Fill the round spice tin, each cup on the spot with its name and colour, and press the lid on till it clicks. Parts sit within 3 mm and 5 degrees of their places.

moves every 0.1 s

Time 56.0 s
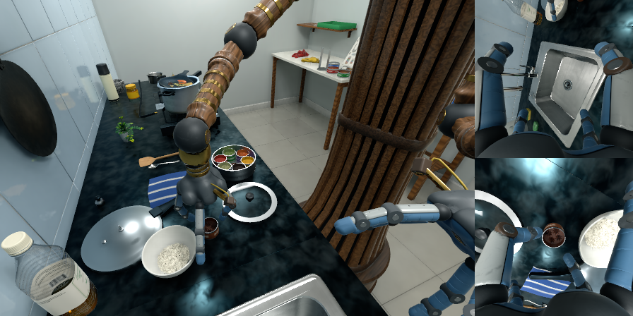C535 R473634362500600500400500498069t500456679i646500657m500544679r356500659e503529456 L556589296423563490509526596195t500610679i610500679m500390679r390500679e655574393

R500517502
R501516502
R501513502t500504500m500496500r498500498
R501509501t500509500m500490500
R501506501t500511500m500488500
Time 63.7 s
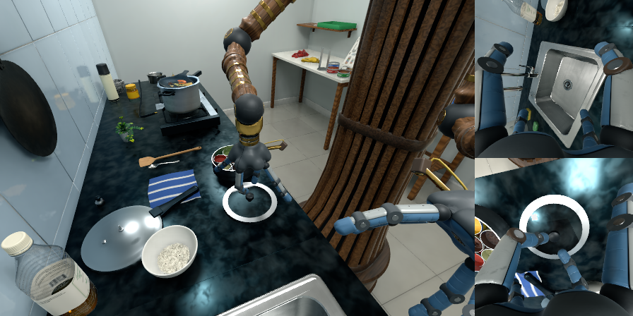C535 R507632393501600501445501417037t500471678i639500664m500528678r359500662e500537494 L556589296423563490509526596195t500610679i610500679m500390679r390500679e655575393

Ri503500497r495500496
Rr495500496
Ri505500496r492500493
Rr496500496
R500500500i506500495
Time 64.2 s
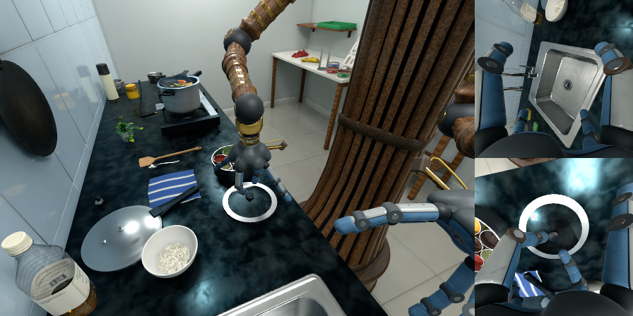C535 R507632394501600500445501417039t500470679i639500664m500529679r354500658e500537495 L556589296423563490509526596195t500610679i610500679m500390679r390500679e655575393

R499500501i505500496
Ri505500496
hold
hold
R501505501i502500498
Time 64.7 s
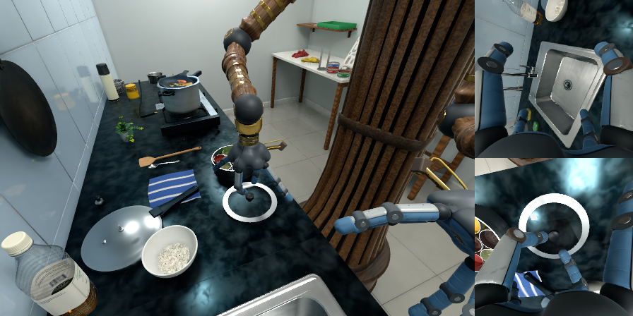C535 R507632394501600500445501417039t500470679i644500659m500529679r354500657e500537495 L556589296423563490509526596195t500610679i610500679m500390679r390500679e655575393

R501512501500499501500
R501516500
R500517500t500503500i502500498m500497500
R501516501t500505500m500495500e503503496
R501514501t500505500m500494500e503503496
